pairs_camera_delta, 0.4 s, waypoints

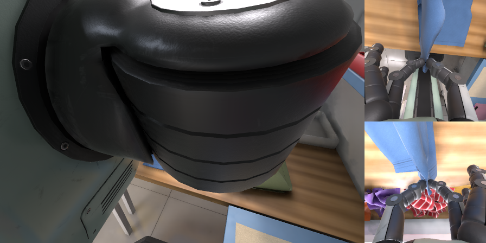R -49 -111 776, 6 81 58, -95 -14 29, 0, tips 0 -6 145, 23 78 145, 0 10 149, -23 78 145. L -129 -15 513, 5 81 58, 95 14 -29, 0, tips 0 10 146, 23 -78 145, 0 -7 148, -23 -78 145. Base. Camera 482, -5 -81 -58

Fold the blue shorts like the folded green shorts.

R: position x=-16 y=-4 z=+4 rotation rx=+0.0 ry=+0.0 rz=+0.1 thumb thumb_x=+0 thumb_y=+30 thumb_z=-20 index index_x=+0 index_y=+0 index_z=+0 middle middle_x=+0 middle_y=-48 middle_z=-37 ring ring_x=+0 ring_y=+0 ring_z=+0 | L: position x=-31 y=-9 z=+6 rotation rx=-0.1 ry=-0.2 rz=+0.2 thumb thumb_x=+0 thumb_y=-33 thumb_z=-21 index index_x=+0 index_y=+0 index_z=+0 middle middle_x=+0 middle_y=+45 middle_z=-35 ring ring_x=+0 ring_y=+0 ring_z=-1 | base forward=+0 left=-1 turn_left=+0.0
